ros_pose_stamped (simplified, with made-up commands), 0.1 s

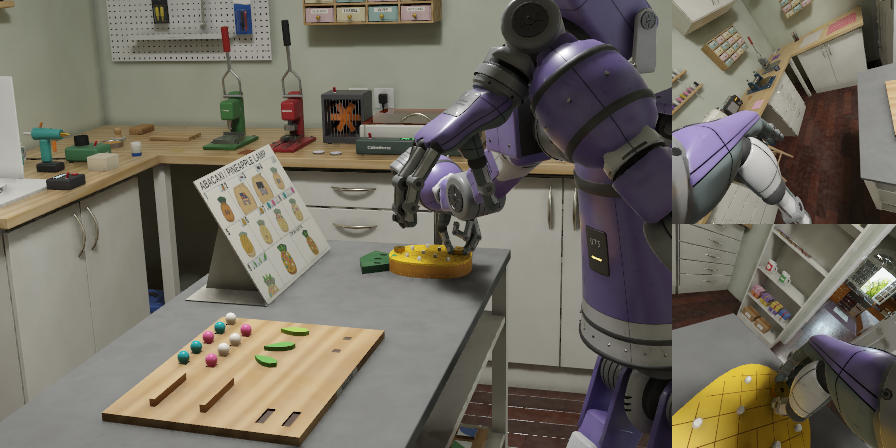R -92 -702 912, 0 0 -100, -90 43 0, 18, tips 15 31 124, 24 64 125, 6 63 125, -10 43 56. L 427 234 1281, 0 0 -100, -100 0 0, 96, tips 15 12 123, 21 -106 124, 4 -106 125, -13 -107 122. Base. Camera 954 1235 1569, -35 -90 -26, -93 37 -4
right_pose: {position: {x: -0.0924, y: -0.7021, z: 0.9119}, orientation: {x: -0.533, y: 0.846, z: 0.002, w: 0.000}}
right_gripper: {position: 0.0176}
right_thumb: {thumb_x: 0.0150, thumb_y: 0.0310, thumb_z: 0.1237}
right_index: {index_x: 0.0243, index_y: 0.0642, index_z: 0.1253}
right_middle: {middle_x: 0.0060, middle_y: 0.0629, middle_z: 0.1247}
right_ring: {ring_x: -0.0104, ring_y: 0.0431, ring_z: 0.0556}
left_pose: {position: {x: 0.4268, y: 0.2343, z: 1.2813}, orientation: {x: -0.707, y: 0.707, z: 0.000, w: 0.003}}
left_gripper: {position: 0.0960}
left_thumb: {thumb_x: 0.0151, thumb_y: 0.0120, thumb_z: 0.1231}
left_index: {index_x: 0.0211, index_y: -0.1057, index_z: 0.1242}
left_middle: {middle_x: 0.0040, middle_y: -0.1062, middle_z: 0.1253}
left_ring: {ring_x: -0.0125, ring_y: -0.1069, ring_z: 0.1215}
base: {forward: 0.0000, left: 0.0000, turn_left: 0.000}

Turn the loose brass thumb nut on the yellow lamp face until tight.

right_pose: {position: {x: -0.0933, y: -0.7022, z: 0.9119}, orientation: {x: -0.611, y: 0.792, z: 0.002, w: 0.000}}
right_gripper: {position: 0.0189}
right_thumb: {thumb_x: 0.0150, thumb_y: 0.0299, thumb_z: 0.1238}
right_index: {index_x: 0.0243, index_y: 0.0653, index_z: 0.1254}
right_middle: {middle_x: 0.0060, middle_y: 0.0639, middle_z: 0.1247}
right_ring: {ring_x: -0.0103, ring_y: 0.0428, ring_z: 0.0559}
left_pose: {position: {x: 0.4268, y: 0.2344, z: 1.2813}, orientation: {x: -0.707, y: 0.707, z: 0.000, w: 0.002}}
base: {forward: 0.0000, left: 0.0001, turn_left: 0.000}
